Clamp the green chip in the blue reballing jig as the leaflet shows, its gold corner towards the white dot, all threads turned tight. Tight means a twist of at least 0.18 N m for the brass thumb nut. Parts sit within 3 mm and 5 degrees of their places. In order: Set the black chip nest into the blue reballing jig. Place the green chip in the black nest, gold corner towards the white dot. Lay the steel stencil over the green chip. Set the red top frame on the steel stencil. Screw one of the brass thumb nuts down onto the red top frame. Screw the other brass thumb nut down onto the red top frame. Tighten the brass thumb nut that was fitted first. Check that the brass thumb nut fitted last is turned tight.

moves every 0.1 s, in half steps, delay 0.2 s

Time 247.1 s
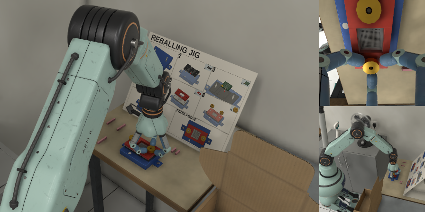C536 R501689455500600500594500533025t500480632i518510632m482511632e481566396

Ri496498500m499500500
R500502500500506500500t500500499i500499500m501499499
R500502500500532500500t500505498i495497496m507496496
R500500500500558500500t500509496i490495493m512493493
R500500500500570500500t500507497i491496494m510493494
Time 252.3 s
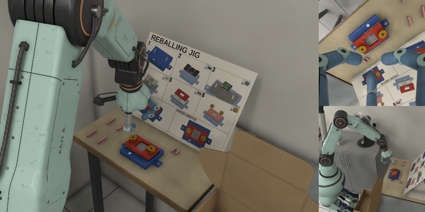C536 R489659455505598521506479598034t500475633i522512633m479512633e470545375

R492572541477394491500
R492574539479400494500
R494570531484420497500
R496562522490442500500
R498540512494468501500
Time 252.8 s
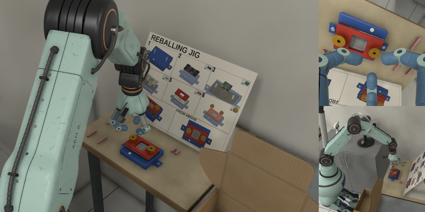C536 R487679466501600503422499563033t500475633i522512633m479512633e473563396

R499520504
R500508500500498500500
hold
hold
hold
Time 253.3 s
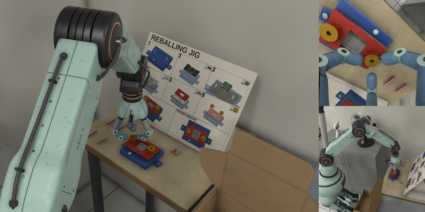C536 R486685467500600500414500551033t500475633i522512633m479512633e473568400

R498508500500502500500
R498518500
R500520500500502500500
R500514500
R500506500
hold
